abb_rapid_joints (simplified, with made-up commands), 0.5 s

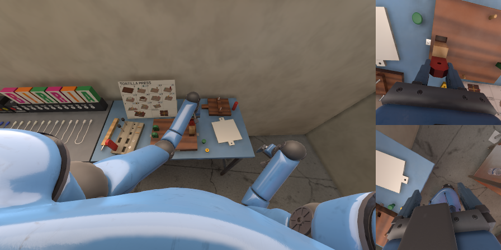R joints 29 -4 130 0 -112 11, 379 -381 201, 21 -11 -97, -64 -77 -5, 94. L joints -17 30 74 0 -104 28, 586 59 149, 1 0 -100, -18 98 0, 39. Torso joints 808. Base. Camera 94 11 871, 53 8 -84, 16 -99 0
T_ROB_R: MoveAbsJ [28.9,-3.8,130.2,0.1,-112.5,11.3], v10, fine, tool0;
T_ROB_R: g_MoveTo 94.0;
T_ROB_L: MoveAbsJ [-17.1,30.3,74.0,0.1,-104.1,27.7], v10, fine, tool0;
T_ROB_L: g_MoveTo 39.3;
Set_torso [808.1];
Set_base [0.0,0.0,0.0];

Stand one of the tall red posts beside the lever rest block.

T_ROB_R: MoveAbsJ [28.8,-3.5,130.2,0.1,-112.8,11.3], v10, fine, tool0;
T_ROB_L: MoveAbsJ [-17.0,30.7,73.3,0.3,-104.0,27.7], v10, fine, tool0;
T_ROB_L: g_MoveTo 29.6;
Set_torso [806.6];
Set_base [-0.1,0.0,0.0];
